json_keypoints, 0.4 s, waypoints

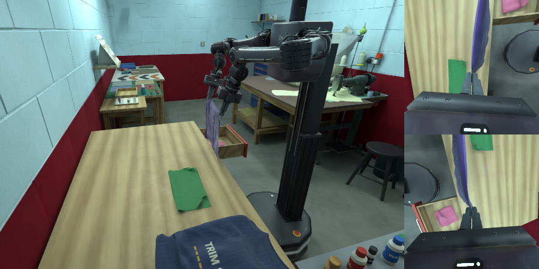R 454 -132 1102, 30 16 -94, 95 1 30, 3. L 442 130 1099, 31 -12 -94, -95 -6 -31, 3. Base. Camera 687 1135 1463, -13 -90 -42, -99 15 0
{"right": {"points": [418.3, -151.0, 1215.0, 443.3, -132.5, 1098.6, 465.0, -132.2, 1105.5]}, "left": {"points": [404.6, 144.2, 1212.5, 431.3, 129.5, 1095.9, 453.0, 130.8, 1102.9]}, "base": [0.0, 0.0, 0.000]}

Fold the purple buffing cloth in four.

{"right": {"points": [417.5, -151.9, 1215.2, 441.2, -133.1, 1098.3, 465.6, -132.8, 1106.2]}, "left": {"points": [403.8, 143.4, 1212.8, 429.2, 128.8, 1095.8, 453.6, 130.2, 1103.7]}, "base": [-10.3, 52.6, -0.015]}
